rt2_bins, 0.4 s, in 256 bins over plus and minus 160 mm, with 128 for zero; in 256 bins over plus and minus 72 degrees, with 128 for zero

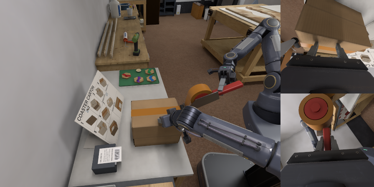R 384 -115 1131, 40 88 -27, -44 -7 -89, 22. L 643 -6 1029, 26 -57 -78, 91 41 0, 60. Base. Camera 714 426 1591, 9 -73 -68, -99 -10 -3

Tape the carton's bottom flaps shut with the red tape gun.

0 119 127 108 130 117 128 255 128 128 128 128 128 128 116 128 128 128
